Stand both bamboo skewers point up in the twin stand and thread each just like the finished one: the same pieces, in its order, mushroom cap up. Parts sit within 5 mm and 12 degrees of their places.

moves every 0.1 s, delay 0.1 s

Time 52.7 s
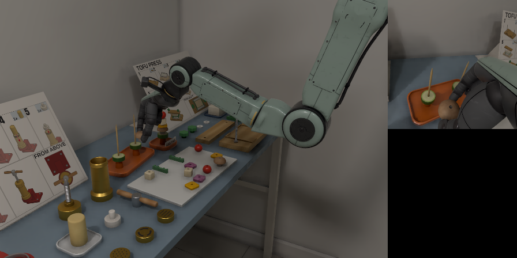C521 R455607526467593487465501594022t520527649i520582650m508553576r487551568e562579468

R475478520
R480482516
R484485512
R491491507
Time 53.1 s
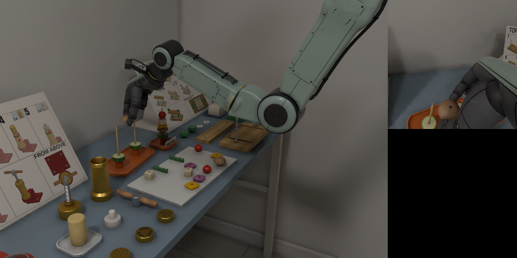C521 R446598534467593487465501594022t520527649i520582650m508554576r487551567e551573475

hold
hold
hold
R492501496
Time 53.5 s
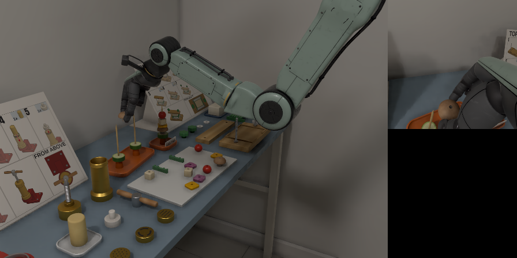C521 R445598534467593487465501594022t520527649i520582650m508554576r487551567e550573475

R485502492
R485502491
R488502493
R493501497
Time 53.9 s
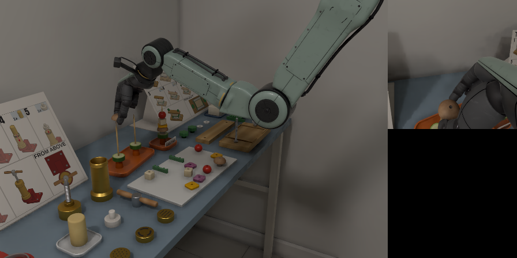C521 R439599531467593487465501594022t520527649i520582650m508554576r487551567e547571475

R498502501
R500503502
R500504502
R500504501
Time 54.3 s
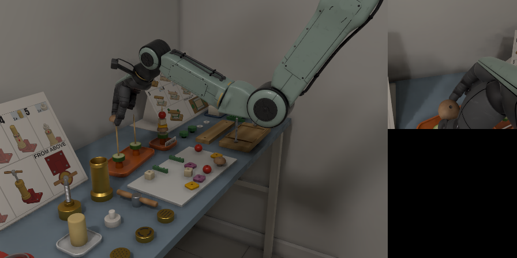C521 R438600531467593487465501594022t520527649i520582650m508554576r487551567e546571475

R500505501
R500507500
R501509499
R501512499
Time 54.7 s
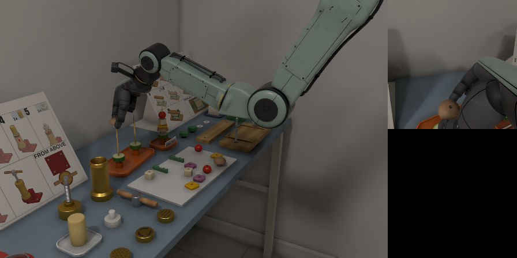C521 R438603531467593487465501594022t520527649i520582650m508554576r487551567e547572474

R500516500
R500522500
R500528500
R500531500
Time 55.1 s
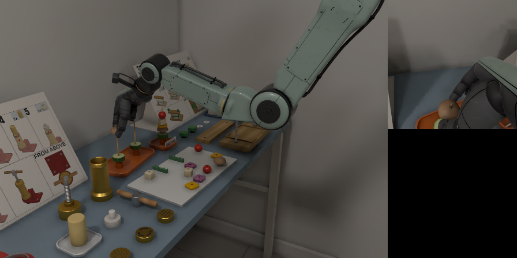C521 R438615531467593487465501594022t520527649i520582650m508554576r487551567e548572474

R500530500
R500524500
R500518500
R501513500
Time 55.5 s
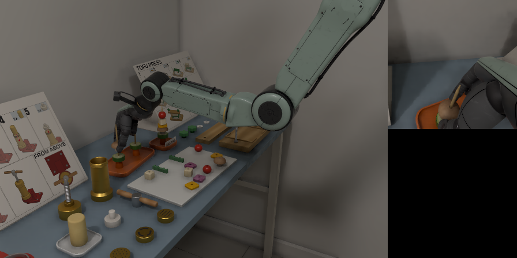C521 R438624531467593487465501594022t520527649i520582650m508554576r487551567e549573474

R501510500
R500505500
hold
hold
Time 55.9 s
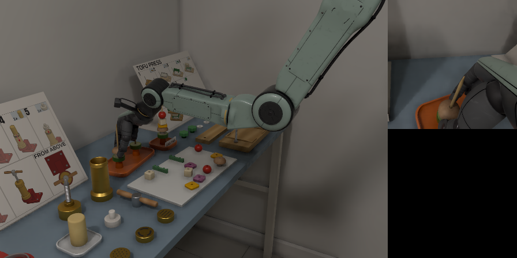C521 R438627531467593487465501594022t520527649i520582650m508554576r487551567e549573473

hold
R500501500t500504499i500496499
R500502500t499500500i500499500
Rt500499500i500501500
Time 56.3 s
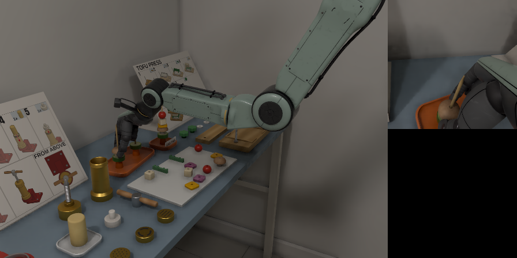C521 R438627531467593487465500594023t519526649i520582650m508554576r487551567e549573473

hold
Rt501499500i500501500
Ri500501500
Rt500495500i499506500m500500501r500500501
Rt500492500i500510500m500499506r500498506
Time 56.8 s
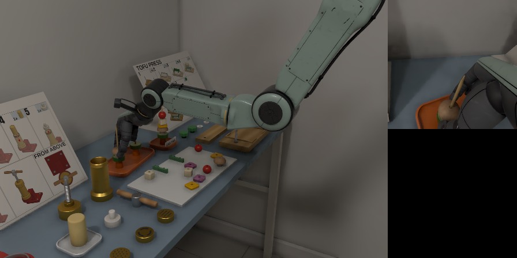C521 R438627531467593487465500594027t520524649i520585650m508554576r487552567e549573473

Rm500498509r500497508
R505498501t500501500i500501500m500498509r500497508
R515495504t499500500i500501500m499500507r500499506
R525493507500499500500t500497500i500504500r500500504
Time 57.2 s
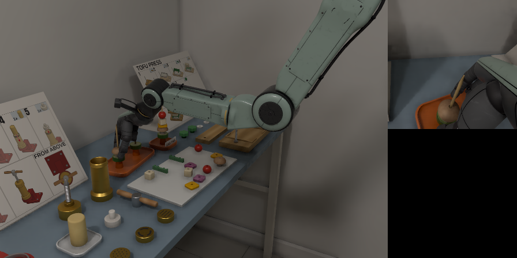C521 R441626532467593487465500594033t520519649i519592650m508552587r487548577e551574473

R533494506t500496500m500501503
R539496505500498500500
R546499503m500500501r500500501
R550501502500498500500
